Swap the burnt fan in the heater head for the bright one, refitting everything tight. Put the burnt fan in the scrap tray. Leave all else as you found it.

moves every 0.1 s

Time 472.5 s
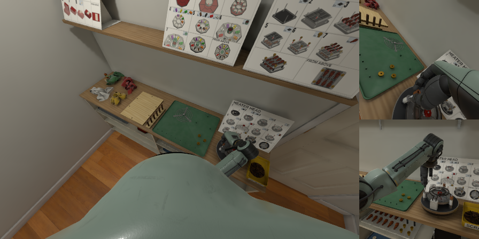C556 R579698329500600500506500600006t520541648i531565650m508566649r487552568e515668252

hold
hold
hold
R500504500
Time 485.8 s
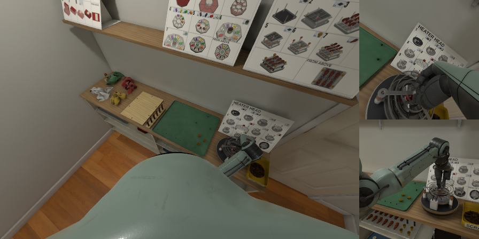C556 R602701326500600501556499583012t520541648i531572649m508572650r487551567e519667254

R501501500
R502501500
R501501500
R499500501t500516495i498493498m499490495
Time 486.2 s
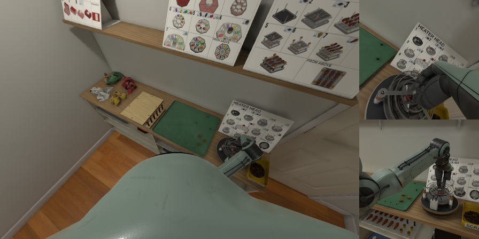C556 R602702326500600501556499583011t520541648i531572649m508572650r487551567e519667254

hold
R499500500
hold
hold
hold
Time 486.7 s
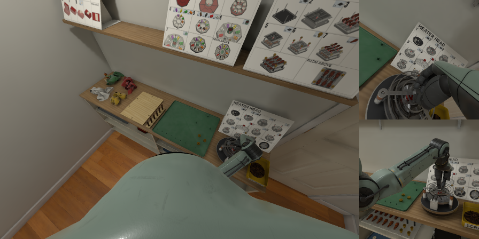C556 R602702326500600501556499583012t519541648i531572649m507571649r487551567e519667254

R500502500
R500504500
R500505500
R500504500
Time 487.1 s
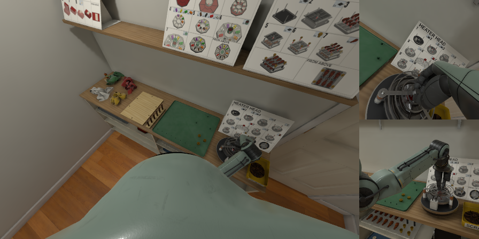C556 R602704326500600500556500583012t519541648i531572649m507571649r487551567e519667254

hold
hold
R500500500t500512496i499494498m500492496
R500500500500499500500t500504499i500498500m500497499
Rt500499500i500501500m500501500
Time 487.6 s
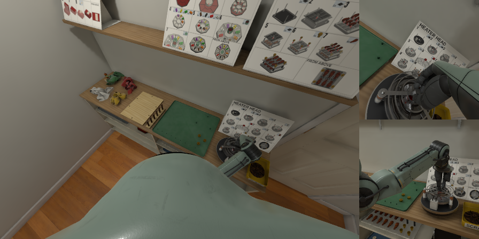C556 R602704327500600501556499583013t519540648i531572650m507572649r487551567e519668254

R500500500500500500500
Ri500501500m500501500
R500499500t500499500i500501500m500501500
R500492500t500497500i500503500m500503500
R498483501t500492500i500508500m500508500r500499503
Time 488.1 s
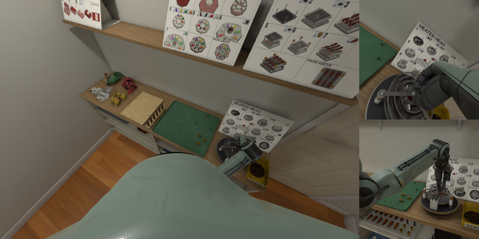C556 R602701327500600501556499583019t519537649i531575650m507575650r487551567e519667254

R488478506t500492500i500508500m500508500r500499506
R476478513i500505500m501505500r500499506
R463486521i500501500m501502500r500499507
R454496526r500499506
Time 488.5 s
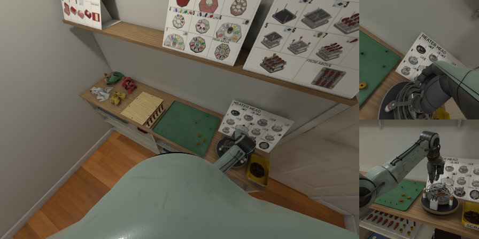C556 R590694333501600501556499583032t519531648i531582650m508582650r487550576e516668255

R450503527r500498505
R451507527r500499503
R455518525
R460529522
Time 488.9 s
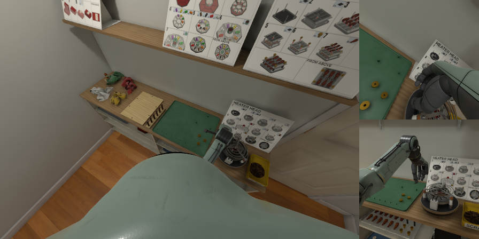C556 R569700345501600500556500583032t519530649i531582650m508582650r487548580e508669252

R467540518500500501500
R473546514
R479545512
R482540510
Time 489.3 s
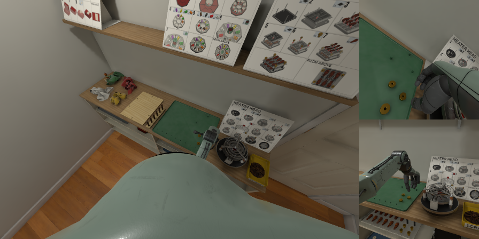C556 R558718351500600499556501583032t519530649i531582650m508582650r487548580e504669249

R487530507
R492520504
R496510502
hold
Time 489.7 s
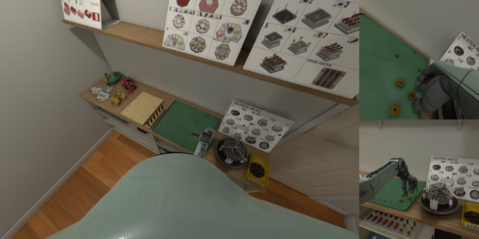C556 R555726353500600500556500583032t519530649i531582650m508582650r487548580e504669248

hold
hold
hold
R500506500
R500513499
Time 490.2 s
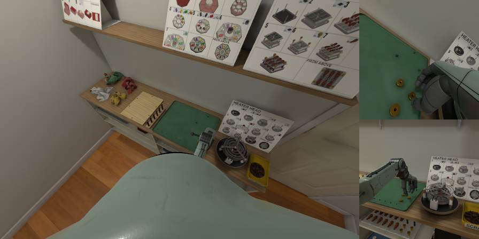C556 R555727353500600500556500583032t519530649i531582650m508582650r487548580e504669248

R501516499
R501516500
R500513500
R500509500
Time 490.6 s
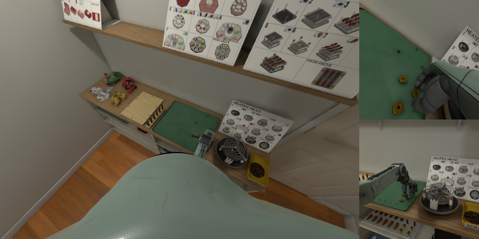C556 R555733353500600500556500583032t519530649i531582650m508582650r487548580e504669248

R500505500
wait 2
Rt500501500m500499500
Rt500505500i500496500m500495500
hold
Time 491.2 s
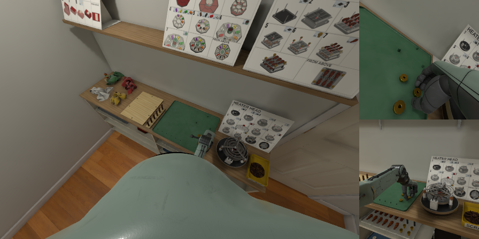C556 R555735353500600500556500583030t519532649i531581650m508580650r487548580e504669248

Rt500504500i500496500m500495500
Rt500504500i500496500m500495500
Ri500496500m500495500
Rt500504500i500496500m500495500
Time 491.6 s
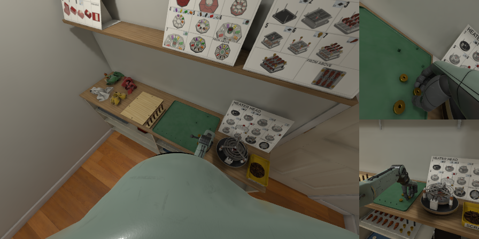C556 R555735353500600500556500583020t519536649i531576650m508574650r487548580e504669248

Rt500501500i500501500m500499500
Rt501506498i499499499m500498498r500500499
Rt501511497i499496499m500496498r500500496
Rt501514496i499493498m499493497
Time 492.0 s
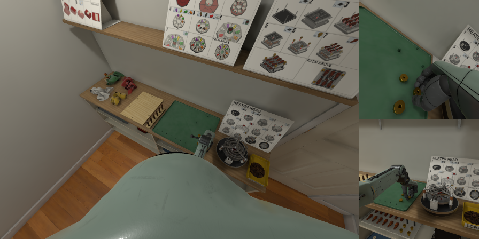C556 R555735353500600500556500583018t520538648i531576650m508574650r487548578e504669248

Rr500500496
Rr500500497
Rr500500497
Rr500501497
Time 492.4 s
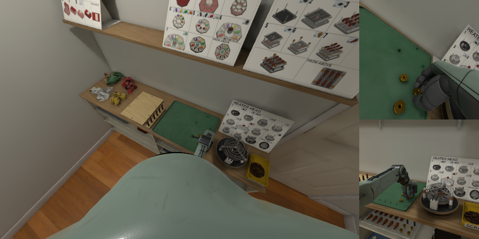C556 R555735353500600500556500583017t520538648i531575650m508573649r487549574e504669248

R500498500m500494498r500501497
R500492500
R500483499r500501497
R502471498500499500500
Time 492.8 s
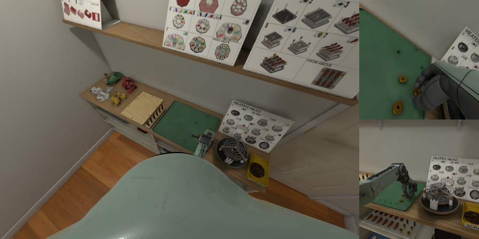C556 R555731352500600500556500583017t520538648i531575650m508573650r487550570e504669248

R506461495500497500500
R513456490500494500500t500513496r500501498
R519453485500491500500
R522453483499489500500
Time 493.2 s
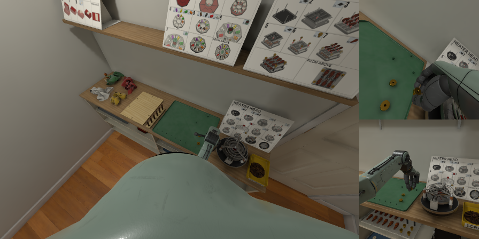C556 R560712348500600501549499587017t520538648i531575650m508573650r487551567e504669247

R525455481499487500500
R531464476499485501500
R536474472499483501500
R540486469499481500500
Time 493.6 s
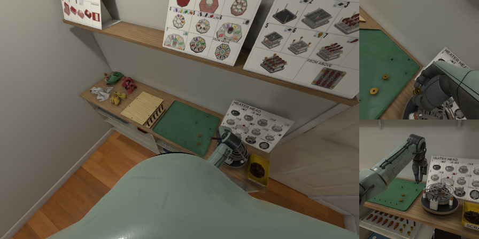C556 R573697338500600501528499596017t519538648i531575650m508573650r487551567e511669252

R542496467499480500500
R544502465499479500500
R544503465500479500500
R544502465500479500500
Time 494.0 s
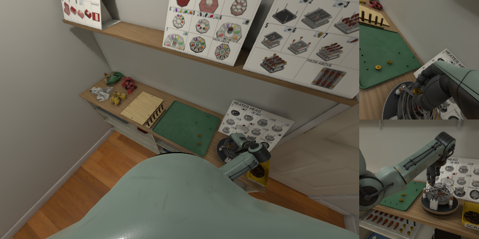C556 R591696323500600501497499600016t519538648i531575650m508573650r487551567e525666255

R544502465499479500500
R540502468499481500500
R535502473499483500500
R526501480499487500500
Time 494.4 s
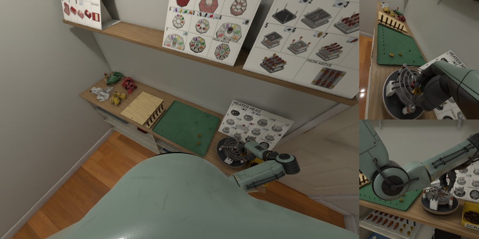C556 R608697310500600501468499595016t519538648i531575650m508573650r487551567e543660256

R517500486499492500500
R508500493499496500500
R502499498
hold
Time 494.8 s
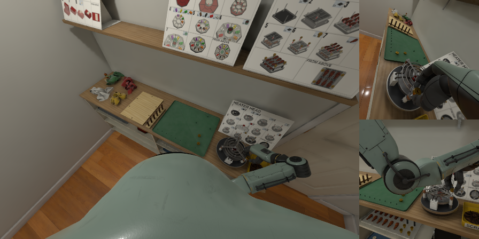C556 R613698306499600501460499592016t519538648i531575650m508573650r487551567e549656257

hold
hold
R500505500t499512497i499493498
R500509500
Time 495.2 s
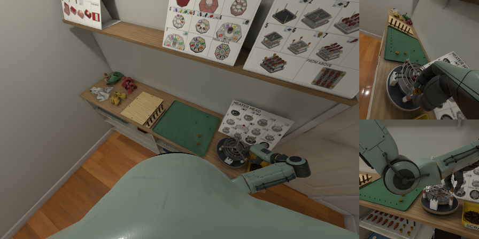C556 R613698306500600500460499592016t519538648i531575650m508573650r487551567e549657257

R500508500
R500506500
R499505500
R499505500
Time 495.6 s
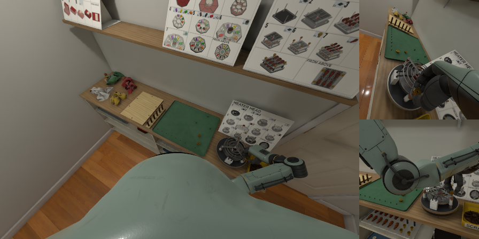C556 R613701306499600500460499592017t518538648i531574649m508573650r487551567e549657256

hold
hold
hold
R500501500t502513496m500494497
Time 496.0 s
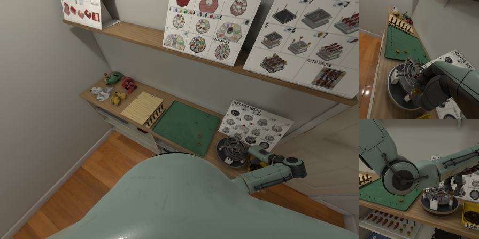C556 R613702306500600500460499592017t518538648i531574649m508573650r487551567e549657256

R500502500
R500502500
R500501500500502500500
R500501500500509500500
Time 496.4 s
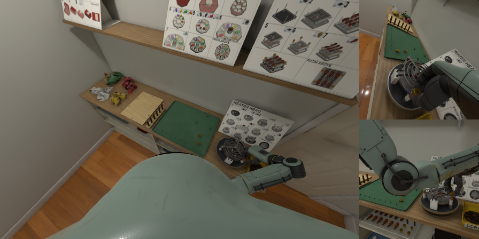C556 R613703306499600500463499593016t519538648i531574649m508572649r487551567e548657256

R500501500500518499500
R500500500500527499500
R499501500500534500500
R499501500500537500500
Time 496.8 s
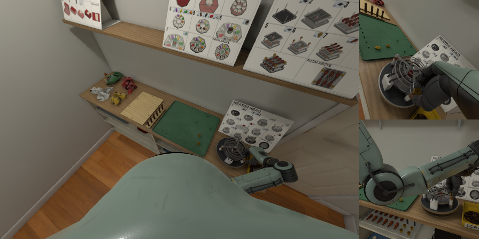C556 R613703306500600500506500600016t518538648i531574649m508572649r487551567e538662253

R500500501500537500500
R500501501500536499500
R499501501500536499500
R499500501500535499500
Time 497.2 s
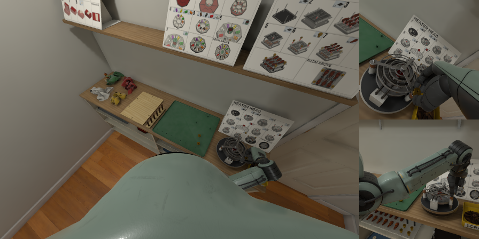C556 R613703306499600500557500582016t518538648i531574649m508572649r487551567e524667251

R500501501500534499500
R500501501500533499500
R500500501500532499500
R500501501500531500500
